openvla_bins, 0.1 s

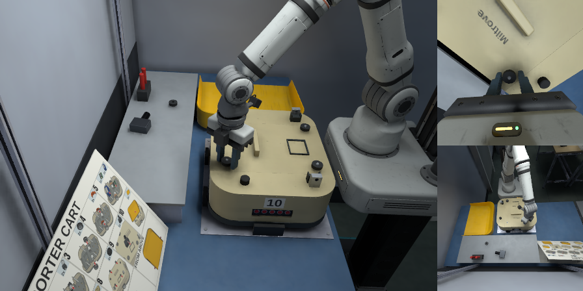R 23 39 926, -5 77 63, 77 43 -47, 35. Base. Camera 769, 6 -77 -63

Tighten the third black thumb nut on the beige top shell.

128 128 128 130 104 108 47 128 128 128
